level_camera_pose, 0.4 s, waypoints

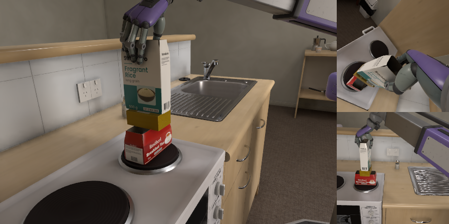R -58 58 574, -18 97 18, -50 7 -86, 42, tips 15 17 122, 21 74 123, 4 75 123, -12 74 119, -28 71 107. Camera 332, -1 33 94, 100 3 0
R486515394482597518450507414042t500500500i500500500m500500500r500500500l500500500

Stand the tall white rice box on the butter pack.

R486515394482597518450507414029t500504499i500498499m500499500l500499500
